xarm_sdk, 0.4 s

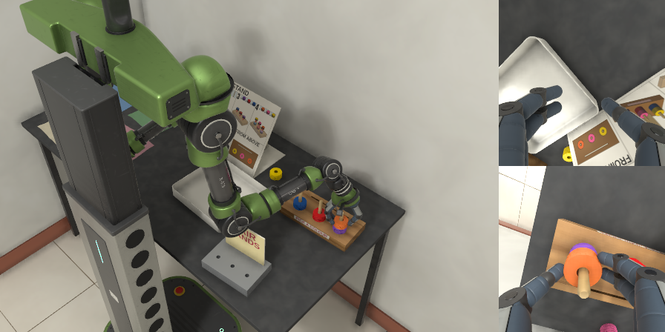R 500 -391 866, 0 0 -100, -46 89 0, 41, tips 0 -29 145, 12 28 147, -12 29 147. L 359 201 945, 0 0 -100, 71 71 0, 50, tips 0 34 145, 12 -33 146, -12 -33 146. Base. Camera -538 -984 2214, 52 51 -69, 70 -71 0
right.set_servo_cartesian([499.7, -391.2, 866.4, -179.8, 0.2, -152.4])
right.set_gripper_position(275)
right.move_thumb(0.0, -29.3, 145.5)
right.move_index(11.5, 27.7, 146.6)
right.move_middle(-11.5, 29.5, 146.5)
left.set_servo_cartesian([359.5, 201.0, 945.1, -179.8, 0.0, 135.2])
left.set_gripper_position(337)
left.move_thumb(0.0, 34.0, 145.0)
left.move_index(11.5, -33.1, 146.4)
left.move_middle(-11.5, -33.1, 146.4)
base.move(0.0, 0.0, 0.0)

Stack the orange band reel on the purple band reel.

right.set_servo_cartesian([499.7, -391.3, 866.1, -179.8, 0.2, -152.4])
right.set_gripper_position(382)
right.move_thumb(0.0, -37.3, 145.5)
right.move_index(11.5, 36.4, 146.5)
right.move_middle(-11.5, 37.2, 146.5)
left.set_servo_cartesian([359.5, 201.2, 945.1, -179.8, 0.0, 135.2])
left.set_gripper_position(336)
left.move_thumb(0.0, 34.4, 144.8)
left.move_index(11.5, -32.8, 146.3)
left.move_middle(-11.5, -32.8, 146.3)
base.move(0.2, 0.0, 0.0)
